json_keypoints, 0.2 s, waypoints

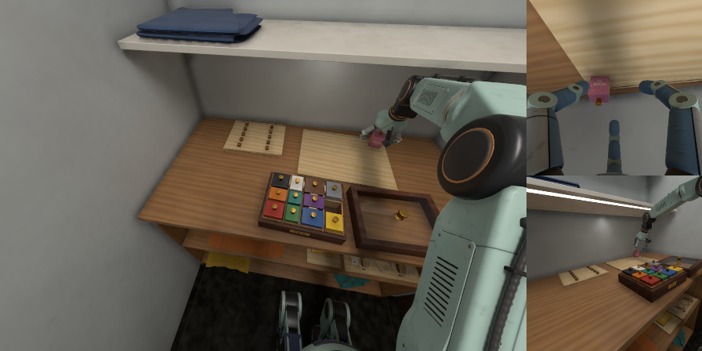R 697 -136 117, 47 -10 -88, 62 75 24, 81, tips 0 -48 147, 42 24 146, -42 24 146. Base. Camera 66 222 560, 62 10 -78, 16 -99 0
{"arm": {"points": [641.3, -123.7, 222.6, 666.1, -173.6, 105.0, 728.6, -98.3, 129.5], "thumb": [0.0, -48.4, 146.6], "index": [42.0, 24.2, 146.3], "middle": [-42.0, 24.4, 146.5]}, "base": [0.0, 0.0, 0.000]}

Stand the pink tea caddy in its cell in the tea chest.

{"arm": {"points": [674.4, -152.4, 218.5, 705.7, -204.3, 103.3, 766.7, -128.6, 129.9], "thumb": [0.0, -48.1, 146.6], "index": [42.3, 24.3, 146.6], "middle": [-42.0, 24.5, 146.4]}, "base": [-0.1, 0.1, 0.000]}
